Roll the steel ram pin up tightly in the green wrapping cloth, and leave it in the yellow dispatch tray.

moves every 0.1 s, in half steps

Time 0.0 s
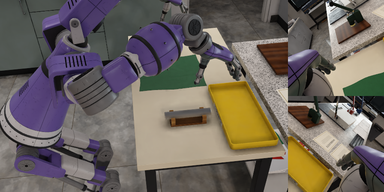C539 R543645449500600500597500524096t515488623i521606624m504606625r487607622e460614400 L523658580500600500403500476096t515512623i521394624m504394625r487393622e451643622

Lm500501500r500501500
R500512488t500506501i500494501m500494500r500494500 L500506486500508500500t500494501i500506501m500506500r500506500
R499532468t500511501i500489501m500488500r500488500 L502516461500518500500t500489501i500511501m500512500r500512500
R497552448t500511501i500488501m500488500r500488500 L502526437500528500500t500488501i500512501m500512500r500512500
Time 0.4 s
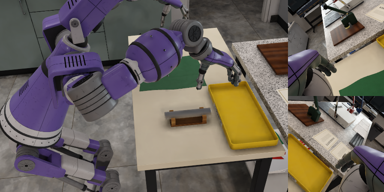C539 R543649445500600500597500524086t515496624i521597626m504598625r488598622e460617398 L523660575500600500401500484086t515504624i521403626m504403625r488402622e452643621

R497564434t500512500i500488500m500488500r500488500 L504530424500536500500t500487500i500512500m500512500r500512500
R496570426t500512500i500489500m500488500r500488500 L503532420500540500500t500488500i500511500m500512500r500512500
R496572426t500512500i500489500m500488500r500488500 L503532420500540500500t500494500i500502500m500502500r500506500
R496572426t500512500i500489500m500488500r500488500 L503532422500540500500t501483500i500509500m500505500r500505500e527512481
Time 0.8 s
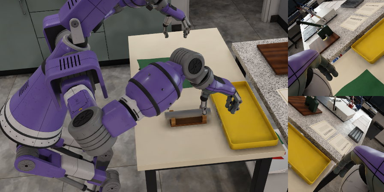C539 R542663430500600500597500524057t515510624i521582626m504583625r488583622e457636389 L524666558500600500401500512064t515492624i521413626m504413625r488414622e457647618

R498572429t500511500i500489500m500488500r500488500 L504530424500540500500t500499500i500500499m500501500r500502500
R499570431t500510500i500493500m500493500r500495500e526672512 L502530429498538500500t500491499i500506499m500505499
R496572430t500502500i500494500m500495500r500495500 L502530429498538500500t499505500i500499500m500502500
R493574424t500502500m500497500r500497500 L502530429498540500500
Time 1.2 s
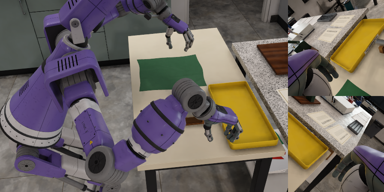C539 R542676417501600501597499524039t515520624i521573626m504574625r488575622e461670390 L524672545500600500407500536052t515484624i521418625m504417625r488416622e463650613

R493572424m500499500 L502528427500540500500
R494566430t501509498i500495499m500497499 L502530429500540500500
R497552444t500501500i500499500m500499500 L503528431500538500500t500501500
R498536462t500506499i500497499m500497499 L503530431498540500500
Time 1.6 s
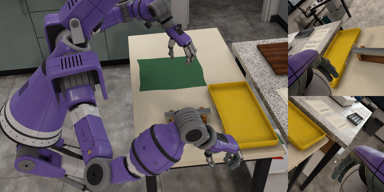C539 R541690403500600500597500524031t515524624i521569625m504571625r488572622e458683393 L525678529500600501423500563058t515489625i521417625m504417625r488416622e470654606

R499516484t499498501i500502500m500501500 L502528429498540500500e530514463
R499504496m500501500 L502530429500540500500
L502528429500538498500
Rt500499500 L502530427500538498500
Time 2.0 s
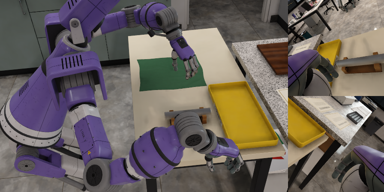C539 R541691401500600500597500524033t515523624i521570625m504571625r488572622e457684393 L525684516500600500441500581058t515489625i521417625m504417625r488416622e477658597

L502530427500540500500
L504530426500540500500
L503532422498540500500
L503534422498540500500
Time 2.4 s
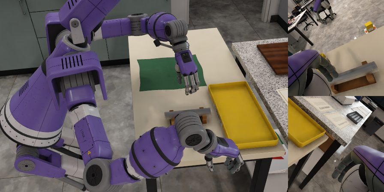C539 R541691401500600500597500524033t515523624i521570625m504571625r488572622e457684393 L526690500500600500466500594058t515489625i521417625m504417625r488416622e483662584

L503532422500538500500
L502530427500536498500
L501524435500530498500e513504435
L501516457500520500500
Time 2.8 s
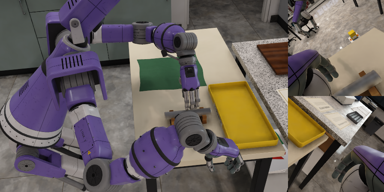C539 R541691401500600500597500524033t515523624i521570625m504571625r488572622e457684393 L526697484500600500493500600058t515489625i521417625m504417625r488416622e488665569

L501508480
hold
L500500502
hold
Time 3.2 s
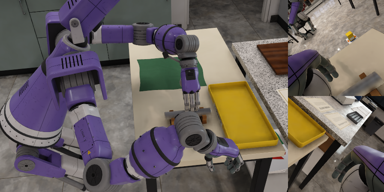C539 R541691401500600500597500524033t515523624i521570625m504571625r488572622e457684393 L526697483500600500495500600058t515489625i521417625m504417625r488416622e488665566

hold
L502520500t500497500i500503500m500503500r500503500
L504540499t500496500i500505500m500505500r500505500
L504552499t500496500i500505500m500505500r500505500
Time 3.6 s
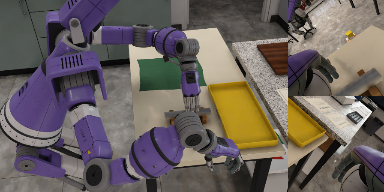C539 R541691401500600500597500524033t515523624i521570625m504571625r488572622e457684393 L527702483500600500495500600051t515487625i521420625m504420625r488420622e488667566

L502548500t500496500i500505500m500505500r500505500
L500540500t500498500i500502500m500501500r500503500
L500532500t501490498i500506499m500503499
L500518500t500499500i500501500m500501500
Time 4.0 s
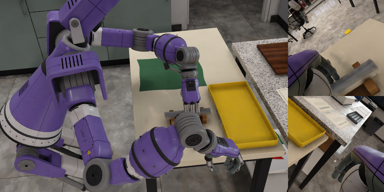C539 R541691401500600500597500524033t515523624i521570625m504571625r488572622e457684393 L527710483500600500495500600040t515480624i521426625m504424625r488423622e487672566

Lt500493499i500504500m500503500
L500500500t500503500i500498500m500499500
Lt500502500m500499500
Lt500499500i500502500m500503500r500503500
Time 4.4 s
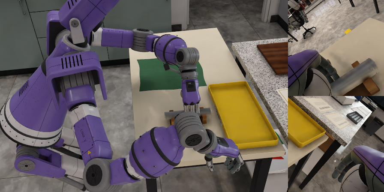C539 R541691401500600500597500524033t515523624i521570625m504571625r488572622e457684393 L527710483500600500495500600041t515481624i521425625m504424625r488423622e487672566

Li500504500r500505500
Lt500496500m500505500r500505500
Lt500497500i500504500m500505500r500505500
Lt500497500i500504500m500505500r500505500
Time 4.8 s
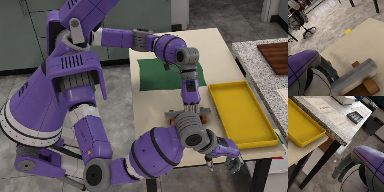C539 R541691401500600500597500524033t515523624i521570625m504571625r488572622e457684393 L527710483500600500495500600032t515477624i521430625m504431625r488430622e487672566

Lt500497500i500504500m500505500r500505500
Li500504500m500505500r500505500
Lt500497500i500504500m499500500r500501500
Lt500501500i500502500m500499500
Lt500491498i500504499m500503499r500502499
Lt501481495i500510497m501507498r500504499
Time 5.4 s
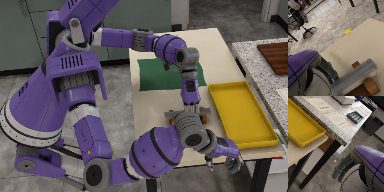C539 R541691401500600500597500524033t515523624i521570625m504571625r488572622e457684393 L527710482500600500495500600028t515475624i521433626m504432626r488432622e487672566

Lt502473491i499515495m500509497r500505499
R499500504 L500496500
R493500532 L500472500t502474491i499516495m500510497
R486502563 L500446500r501505498
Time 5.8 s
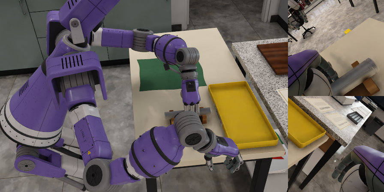C539 R541691404500600500597500524033t515523624i521570625m504571625r488572622e457684393 L527710483499600501495499600023t516472624i520434625m504434625r487434622e487672566

R480502588 L500424502498498498500m501509497e509456505
R478502601 L499420506500494498500r500504499
R477504607 L501436518500482498500
R476504609 L501460530498472500500
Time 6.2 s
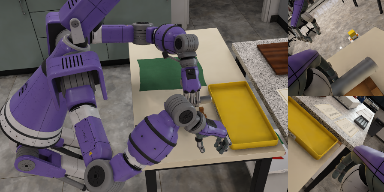C539 R536692423500600499597500524033t515523624i521570625m504571625r488572622e457686394 L527696484500600500489500599023t516473624i520435625m504435626r487435621e488664568

R475502608 L503484542500466500500
R476502611 L505488544500462500500
R478502609e537476504 L503492542500462500500
R477504607e549482514 L503492540498462500500
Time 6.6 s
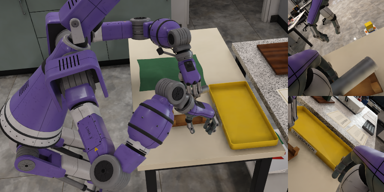C539 R532692443500600499597500524033t515523624i521570625m504571625r488572622e463682394 L528695492500600500467500595023t516473624i520435625m504435626r487435621e485663578

R477504607e562498530 L503494540500462500500
R477502607e573516549 L503494540500460500500
R481502594 L502494538500462500500
R484502576e557516549 L503492540500462500500e487488533
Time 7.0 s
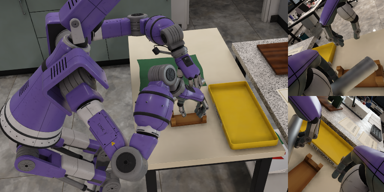C539 R527693467500600500597500524033t515523624i521570625m504571625r488572622e477684403 L529695501500600500440500580023t516473624i520435625m504435626r487435621e483663586

R491500542e531502525 L502492538500462500500t499474491e488486528
R494500515 L502492536500462500500e488488526
L502492536502462500500e489492522
L502492538502462500500e492492515
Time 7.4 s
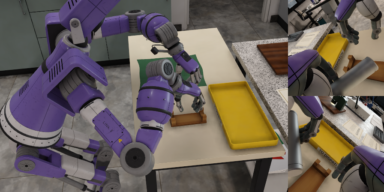C539 R526693473500600500597500524033t515523624i521570625m504571625r488572622e480685406 L529694509500600500421500561023t516473624i520435625m504435626r487435622e480661592

L502492538500460500500e491492518
L502492538500460500500e492492515
L502492538500462500500e492492515
L503494540500462500500e494492511
